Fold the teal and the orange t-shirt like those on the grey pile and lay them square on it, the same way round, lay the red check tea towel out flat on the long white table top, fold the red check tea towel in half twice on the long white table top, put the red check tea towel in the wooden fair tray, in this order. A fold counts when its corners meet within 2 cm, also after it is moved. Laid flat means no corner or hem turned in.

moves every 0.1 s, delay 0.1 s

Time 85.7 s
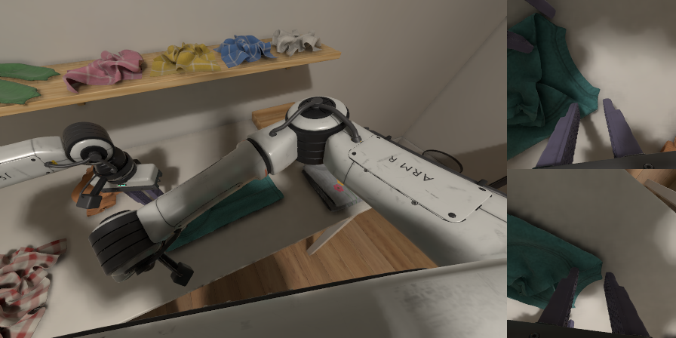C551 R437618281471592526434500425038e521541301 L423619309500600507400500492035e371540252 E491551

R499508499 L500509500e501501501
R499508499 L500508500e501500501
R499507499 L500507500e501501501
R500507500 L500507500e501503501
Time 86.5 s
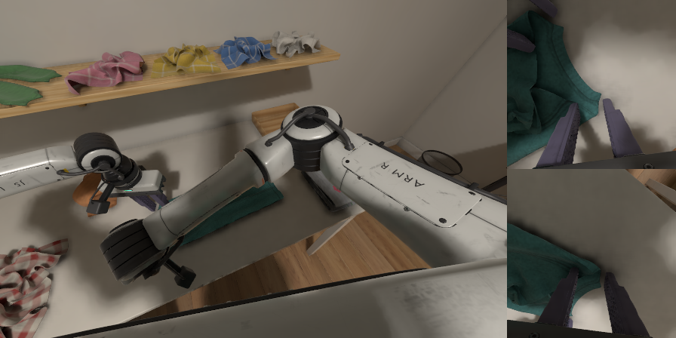C551 R437623281471592527434501425038e520545300 L423624309500600507400500492034e371542253 E491551

hold
hold
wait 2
R500503500499500500495 L501504500500500501496
R501503501499500500490 L502504500500500501491
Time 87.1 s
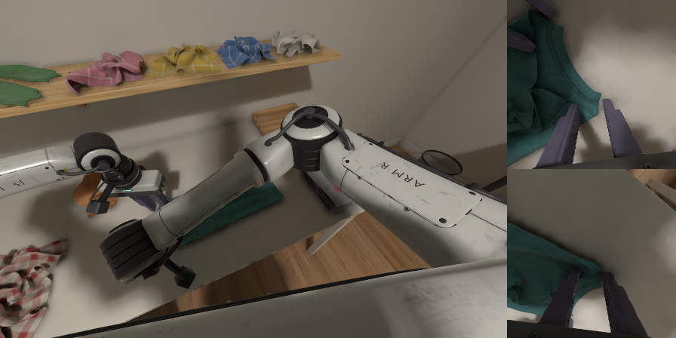C551 R437623281471592527434501425035e519544300 L423624309500600507400500492034e371542252 E491551

R501504502 L503504500499500500500
R502504502499500501492 L504504500499500500487
R502503503 L504504500
R502504502499500500496 L501504499500500501490
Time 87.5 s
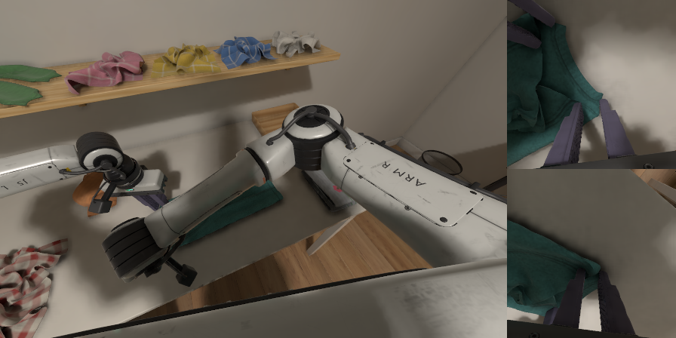C551 R437623282471592527433501425018e520544300 L424624310500600507400501492021e371542253 E491551

R502504502 L502504499
R502504502499500500494 L502504500500500500497
R503504503 L502504500499500500500
R503504503499500500497 L502504500499500501497
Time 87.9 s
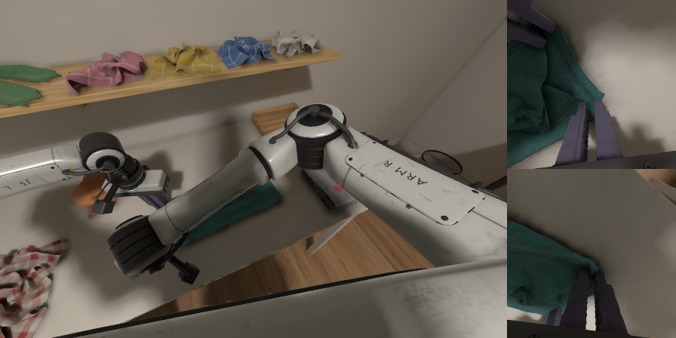C551 R438623283471592527433500425009e521544301 L425624310500600508400500492009e372542254 E491551

R503504503 L503504500
R503504503 L502504500500500500495
R503504503500500499500 L502504500
hold
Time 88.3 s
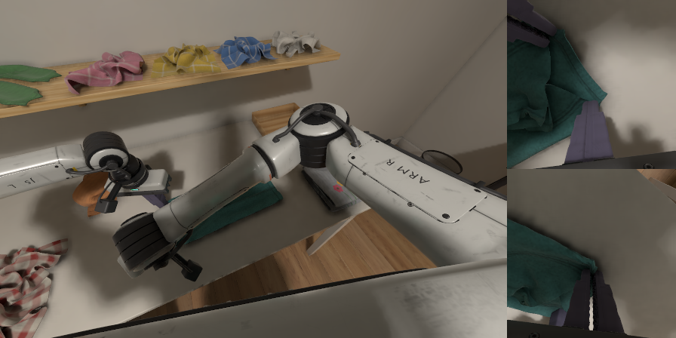C551 R439623283470592526434499425005e523544302 L426624310500600507400500492000e372543255 E491551

L501504499
hold
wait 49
L501497500499500500510
L500491499499500499525
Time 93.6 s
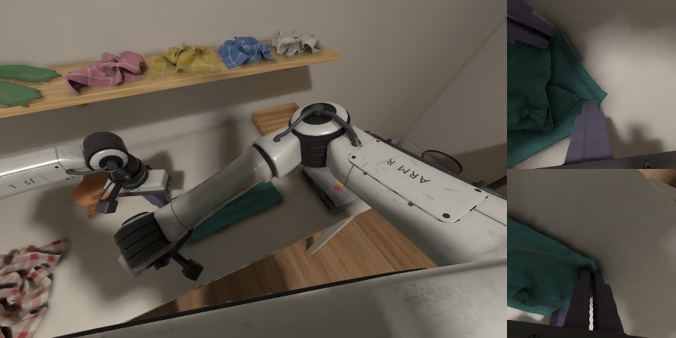C551 R439623283470592526434500425005e523544302 L426624310499600507400500492000e373543255 E491551

L494492499496500496500
L489495498494501494539
L492499499495500495500
L497501500498500498500
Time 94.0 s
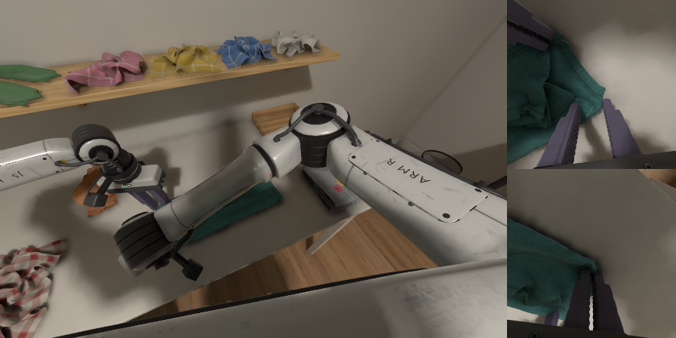C551 R439623283470592526434500425005e523544301 L424621309504600502400504492040e371541253 E491551

L500502500
L500501500
hold
hold
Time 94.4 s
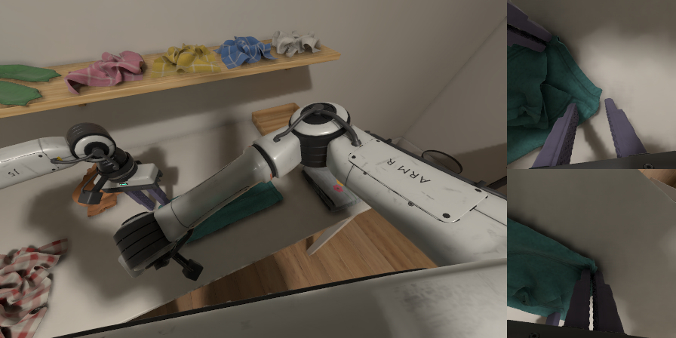C551 R439623283470592526434500425005e523544301 L424622309506600500400506492040e371542253 E491551

L501505500
L502509499
L502509499
L501506500500500500495
L501504501
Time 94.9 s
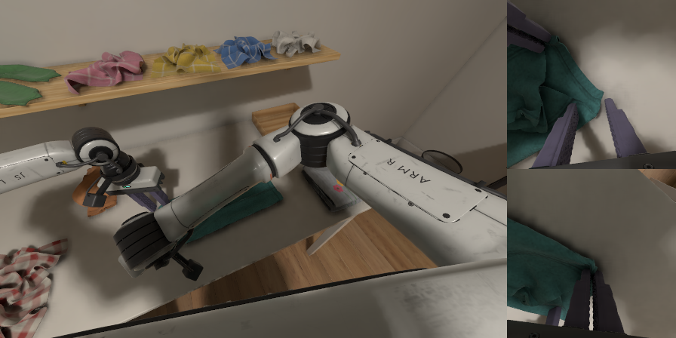C551 R439623283470592526434500425005e523544301 L424624308506600500400506492040e371543253 E491551

L502503501500500500490
L503502500
L504502500500500500488
L502503500
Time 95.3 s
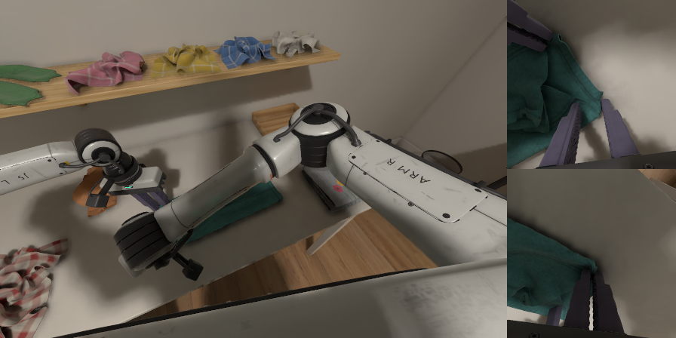C551 R439623283470592526434500425005e523544302 L425624309506600501401506492030e372543253 E491551

L502503500500500500493
L503503500
L502503500499500501495
L503503500
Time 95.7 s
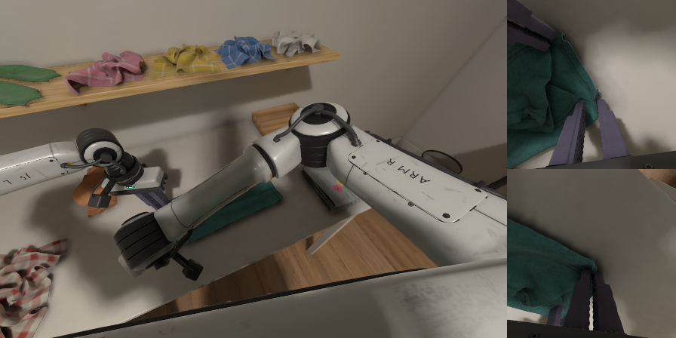C551 R439623283470592526434500425005e523544302 L426624309507600501401507492018e372543254 E491551

L502503500500500500495
L503503500500500500500
L503504500500500500497
L503504500
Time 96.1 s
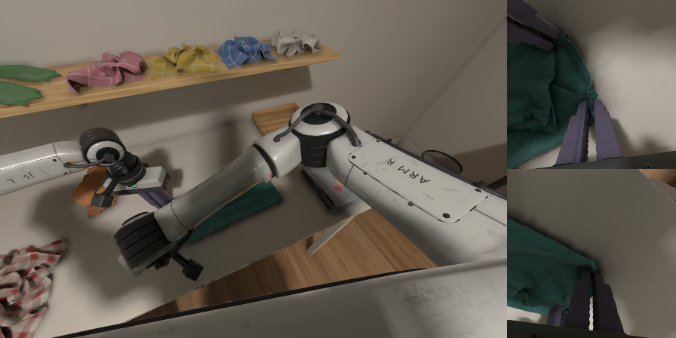C551 R439623283470592526434500425005e523544302 L427624309506600501400506492009e373543255 E491551

L503504500
L503504500499500500500
hold
hold
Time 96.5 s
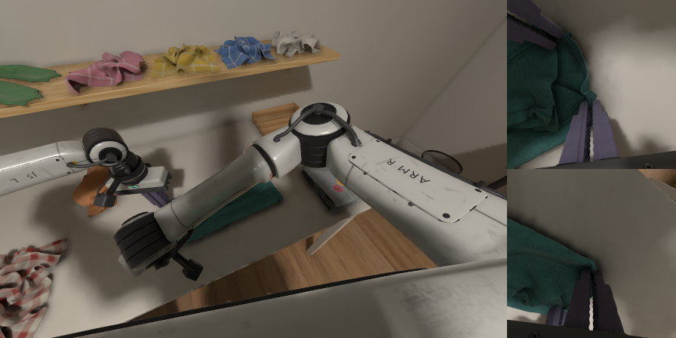C551 R439623283470592526434500425005e523544302 L428624309506600501400506492005e373543256 E491551

hold
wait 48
R505500503500501499500 L503500500500499500500
R507497504500502499500 L505497502
R508493504500502500500 L507493504501498500500
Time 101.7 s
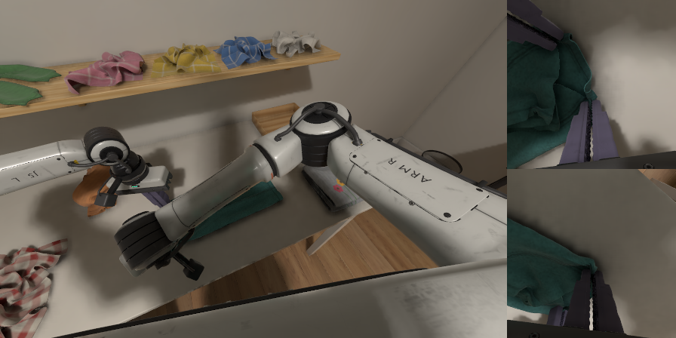C551 R440623284471592527433500426005e524544302 L429624309506600501401506491004e373543256 E491551

R508490504500502500500 L508490504501497501500e503493506
R508489505501503500500 L508489504501497501500
R509489505501503501500 L509489504501498501500
R509488505501503501500 L509488505501497500500
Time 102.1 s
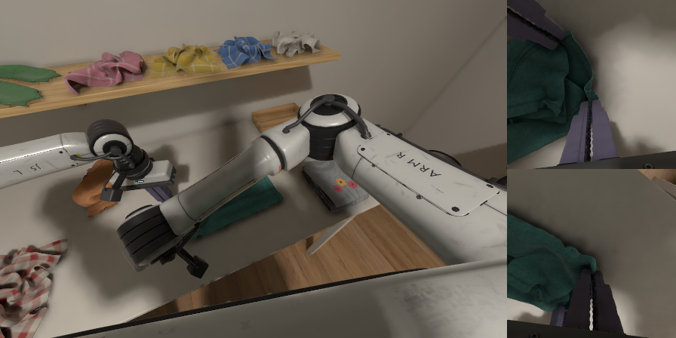C551 R444619286471591528430500428004e526542303 L433620311505600502401505488004e375541258 E491551

R510487505500503500500 L510487505501497500500
R511487505500503500500 L511487505501497501500
R512487506501504501500 L511486506501497501500
R513486506501504501500 L512485506502496501500
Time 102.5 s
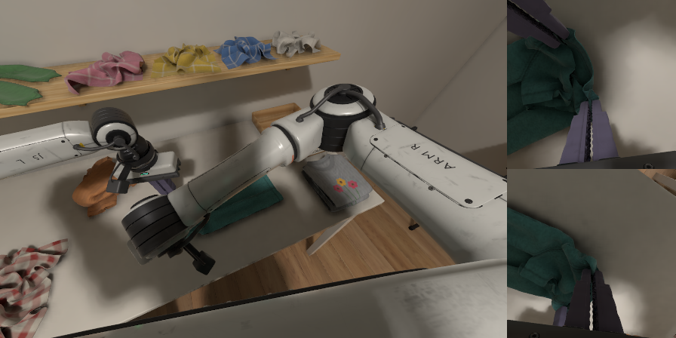C551 R448613288471591530427500432004e530539305 L437614313504600504401504483004e377540262 E491551

R513485506501504500500 L512485507502496501500
R513485507501504500500 L513485507501496501500
R514485507501504500500 L514485507501496501500
R515484508501504501500 L515484507502496501500
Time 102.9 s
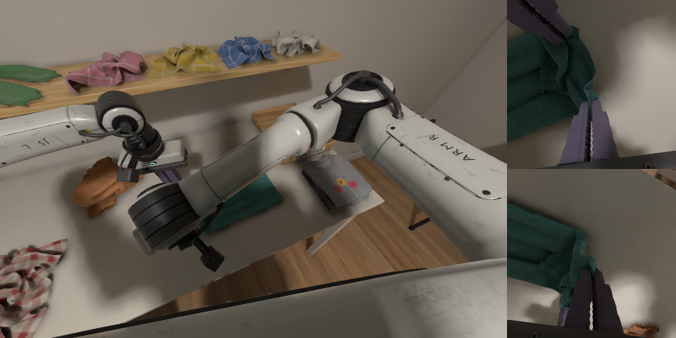C551 R454606291472590533423500436004e535535307 L443607316502600506403503477004e381537266 E491551

R515483508500504501500 L515483508502496501500
R516482508500504501500 L515482508501496501500
R517480508500505501500 L516481509501496501500
R518479508500505501500 L517479509502495501500
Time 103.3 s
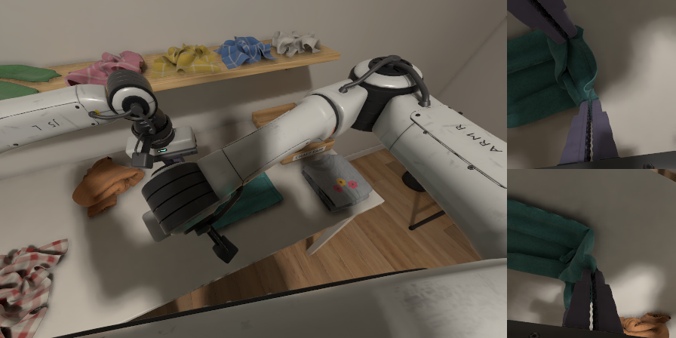C551 R461599294473589536419499441004e542531308 L449600319500600509404502472004e386534271 E491551

R518479509501505501500 L518479509502495501500
R518481509501504500500 L518481509501496502500
R519482510500504500500 L518483509501496502500e520487513
R519485510500505501500 L518486509502495501500e519487511
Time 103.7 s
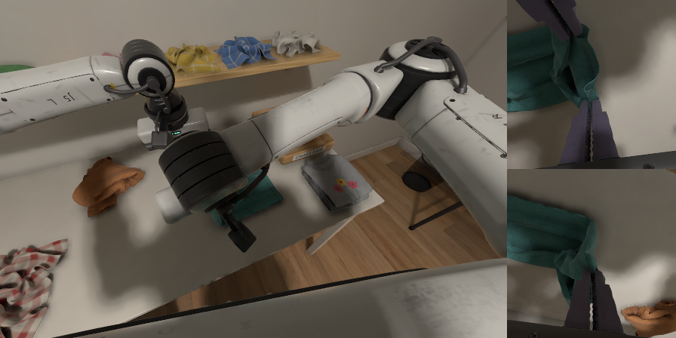C551 R469590298474589538415499447004e550527309 L457591323497599511406501465004e394529277 E491551

R519489509500505501500 L518490509502495501500
R518495509500504501500 L518495509501496502500
R519500510500504501500 L518499510501497502500
R519506509500504501500 L518505510501497501500
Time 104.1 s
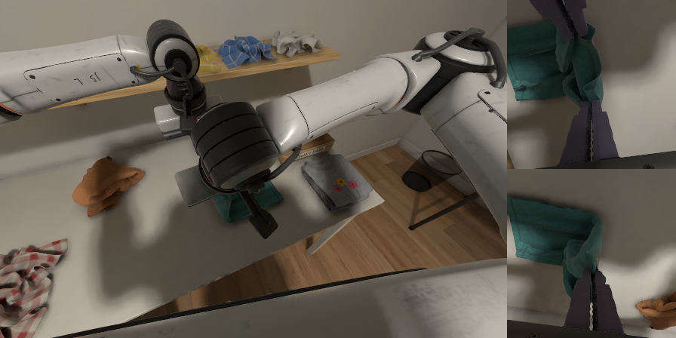C551 R477585302475588540412497452004e560525309 L465587327494599512409499459004e402525282 E491551

R519510509500503501500e522504498 L518509509501497501500
R518513509499503501500 L518513509501498501500
R518514510499503501500 L518515509501498501500
R518517509499503501500 L517517509501498501500
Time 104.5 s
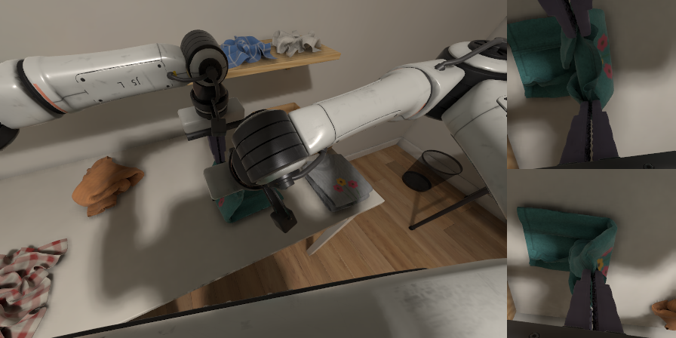C551 R485590306475588540410494457004e570527309 L473591331491599513411498455004e412526287 E491551

R518517508 L517517509501498501500
R517517508500502501500 L516516509501498501500
R516516508500503501500 L515515508501498501500
R516515508 L515514508
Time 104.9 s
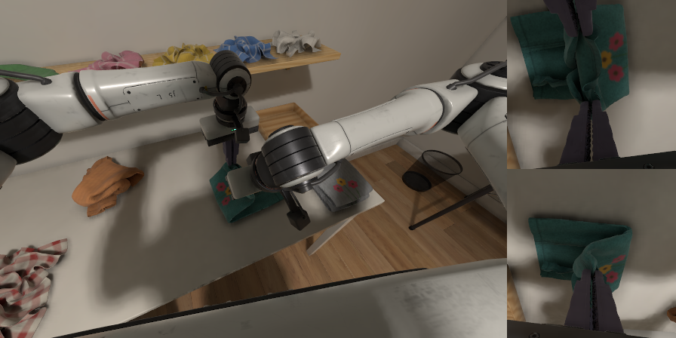C551 R493597310475588541409493460004e580532307 L480598335489599513412497452004e421529290 E491551

R515513507499502500500 L515513508501499500500
R514513507499502501500 L514513507
R514513507 L513513506
R513512506500501500500e516502494 L513512507500499500500
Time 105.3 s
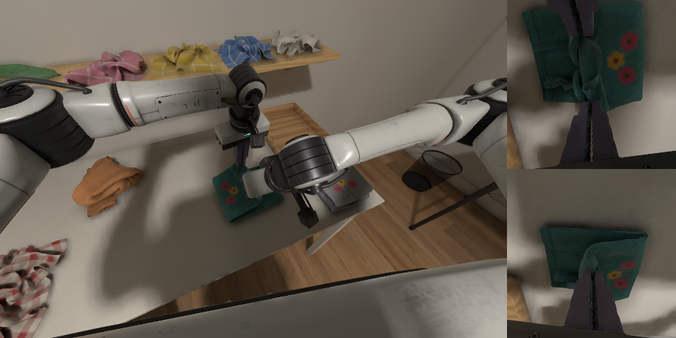C551 R499603313475588541408491463004e588536304 L487604338489598513413497451004e429533291 E491551

R513512506499501500500 L512512507
R512511506499501501500 L511511506
R511511506499502501500 L510510505501499500500
R510511505 L510511505
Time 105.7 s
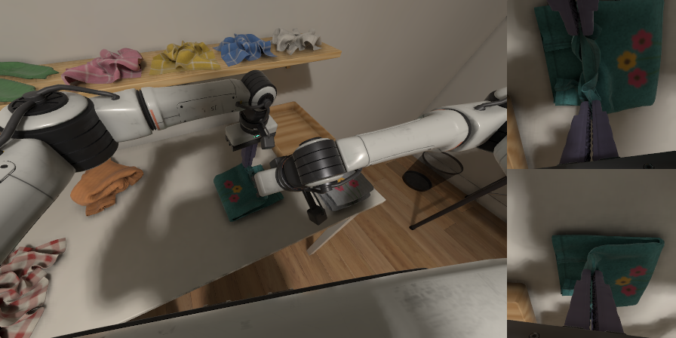C551 R505607316475588540407490464004e594537300 L492608341488598513413496450004e436535292 E491551

R509510505 L509510505
R509510504500501500500 L509509504
R508509503 L508509504
R507508503 L507508504
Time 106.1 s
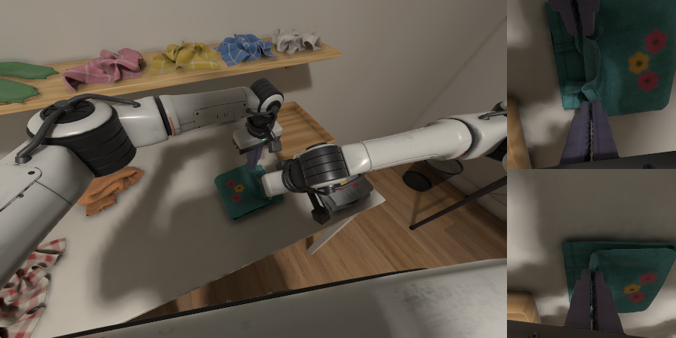C551 R509612318476588540407490466004e599539298 L496612343488598513414496450004e442538291 E491551

R506507503500501500500 L506507503500499500500
R504504502
hold
hold
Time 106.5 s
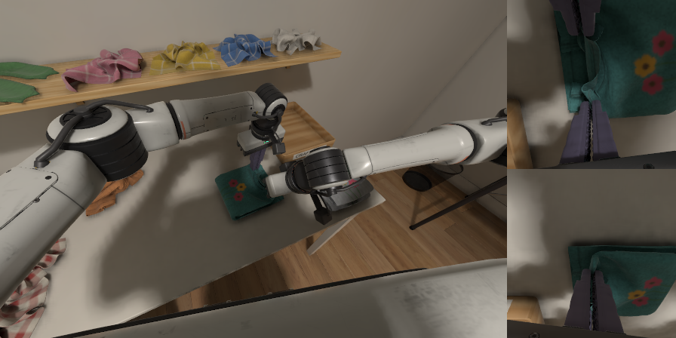C551 R511614319476588540406490467005e601541296 L498615344488598513414496449004e446539291 E491551

hold
hold
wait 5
R504504503496496500500 L505504502500502500500
R508508505494494500500 L510508504500504500500
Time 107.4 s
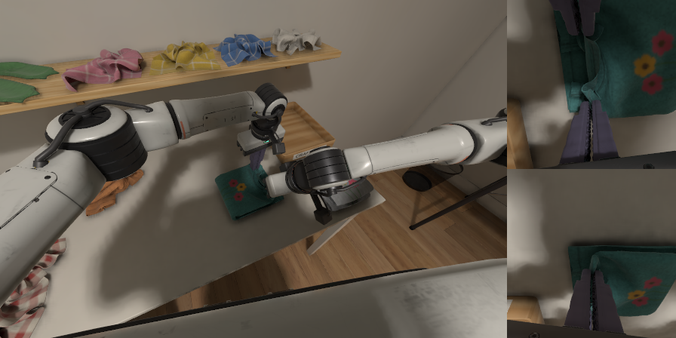C551 R511614319476589539407489466005e601541296 L498615344488598513414496449004e445539291 E491551

R511509506496495501500 L511509504
R510508505498497502507 L509508504500501500508
R507505503 L506505503501500499500
R504502502500500500518 L505503502501500498518
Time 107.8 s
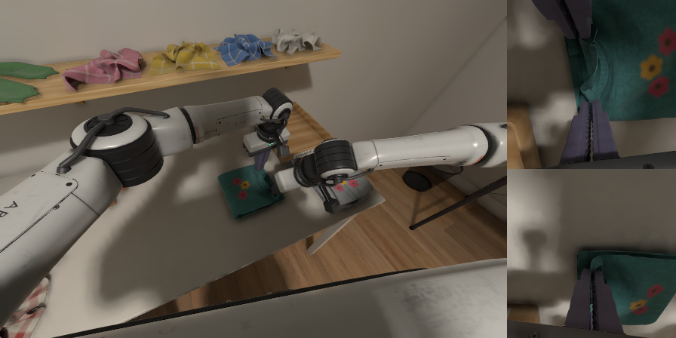C551 R515618321472590533409486461004e607540292 L502618345489598513412496452004e451541290 E491551

R502500502500501499500 L503500502501500498500
R503498502501501498504 L503499502501501498516
R504498502501501498500 L503499503502501498500
R505500503501501498500 L505500503502500497500
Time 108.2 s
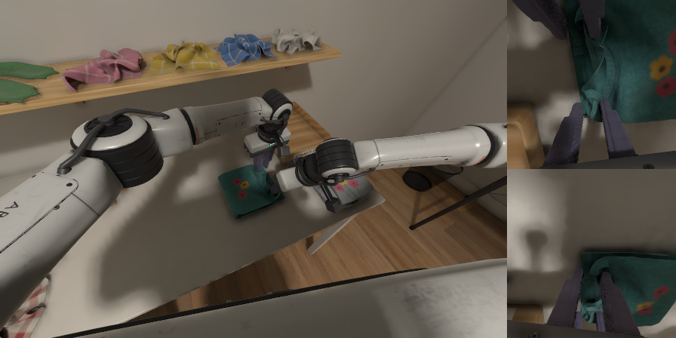C551 R516617322474590534409488462026e607540291 L504618346491598515412500453026e451542290 E491551

R507502504501502497500 L508501503501500497500
R509503505501502496500 L510502504501501497500
R511502505501502496500 L511502505502501496500
R511501505501502496500 L511501506503501496500
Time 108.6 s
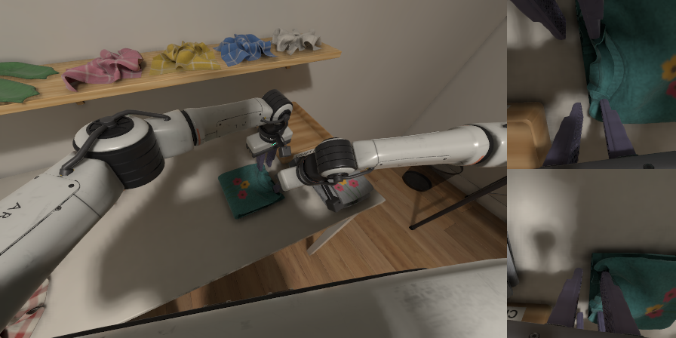C551 R520618324479591535407492464026e607540292 L507619348496598517412505453026e451542290 E491551

R511500505502502496500 L511500506503501496500
R511499506502501496500 L511499505502501496503
R510494505501501497500 L510495505502501495500
R509489504500501498506 L508490504502501496506
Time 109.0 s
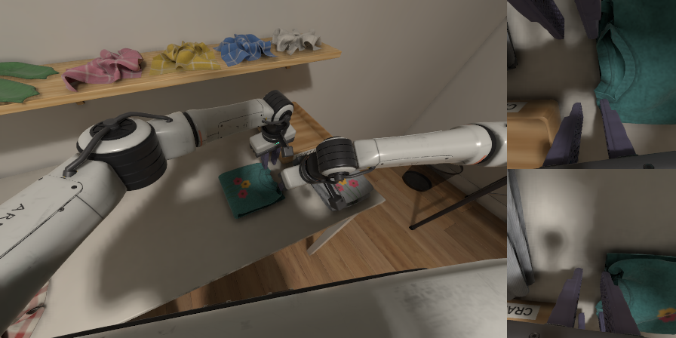C551 R525618326485591538406499466026e607539291 L512619350502598521412512455026e452543290 E491551

R507484499499500498500e502489498 L501486500501501497500
R505481493498500497513e502486500 L496483496500501498507
R505476489497499497500 L492479493500501498500
R506472487496499496519 L490477491500501497507
